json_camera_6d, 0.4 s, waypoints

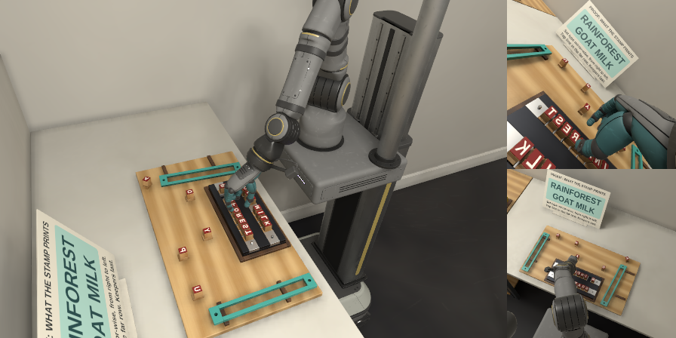R -35 89 945, -4 77 63, -91 23 -34, 16, tips 13 19 104, 13 59 105, 6 36 62. Base. Camera 754, 5 -77 -63
{"arm": {"position": [-0.035, 0.089, 0.945], "rotation": [0.407, 0.591, -0.697, -0.912, 0.227, -0.341], "gripper": 0.016, "thumb": [0.013, 0.019, 0.104], "index": [0.013, 0.059, 0.105], "middle": [0.006, 0.036, 0.062]}, "base": [0.000, 0.000, 0.000]}

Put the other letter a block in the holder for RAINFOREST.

{"arm": {"position": [-0.035, 0.087, 0.943], "rotation": [0.407, 0.591, -0.696, -0.913, 0.228, -0.340], "gripper": 0.016, "thumb": [0.013, 0.019, 0.104], "index": [0.013, 0.058, 0.105], "middle": [0.006, 0.036, 0.062]}, "base": [0.000, 0.000, 0.000]}
